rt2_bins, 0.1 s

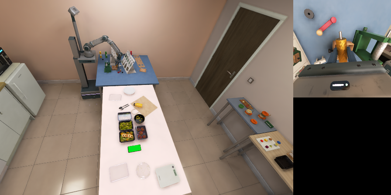R 539 -253 123, -32 1 -95, -93 -22 31, 30. Base. Camera 398 -2323 1430, 27 64 -72, 96 -26 13

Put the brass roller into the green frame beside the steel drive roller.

0 113 128 136 127 140 121 210 128 128 128
